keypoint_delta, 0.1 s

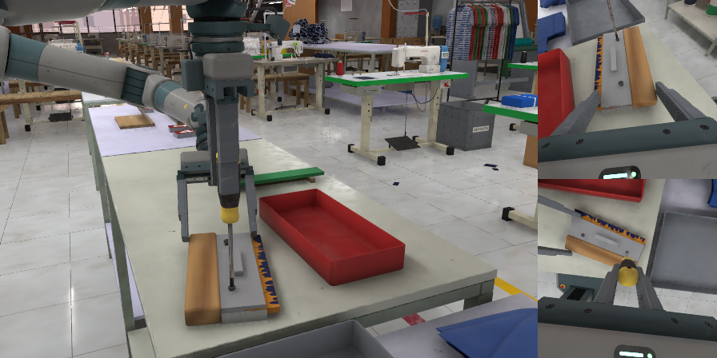R -63 197 598, -1 100 0, 36 0 -93, 31. L -96 353 779, 10 64 -76, -99 1 -13, 111. Base. Camera 389, -1 31 95, 100 2 0

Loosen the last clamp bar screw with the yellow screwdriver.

R498496503523500471480499527 L500500500504500500495500500 B500500500
